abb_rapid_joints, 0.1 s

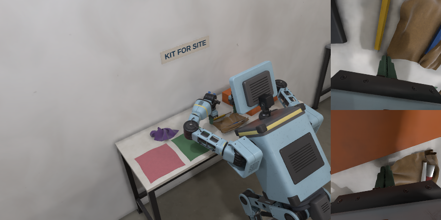R joints 138 29 -86 94 -80 98 -23, 547 -117 25, -1 1 -100, -100 1 1, 2. L joints 137 26 -85 92 -82 98 -25, 555 106 22, 0 -1 -100, -100 3 0, 1. Torso joints 217. Base. Camera -668 1016 1213, 75 -34 -56, -49 -86 -13
T_ROB_R: MoveAbsJ [137.8,28.6,-85.9,94.2,-80.3,97.7,-22.7], vmax, fine, tool0;
T_ROB_R: g_MoveTo 1.6;
T_ROB_L: MoveAbsJ [137.0,26.5,-85.4,91.9,-81.8,97.7,-25.4], vmax, fine, tool0;
T_ROB_L: g_MoveTo 0.9;
Set_torso [216.7];
Set_base [0.0,0.0,0.0];

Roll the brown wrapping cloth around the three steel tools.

T_ROB_R: MoveAbsJ [137.8,28.6,-86.2,94.4,-80.8,98.0,-22.6], vmax, fine, tool0;
T_ROB_R: g_MoveTo 0.0;
T_ROB_L: MoveAbsJ [136.9,26.1,-86.0,91.8,-82.3,98.1,-25.4], vmax, fine, tool0;
T_ROB_L: g_MoveTo 0.4;
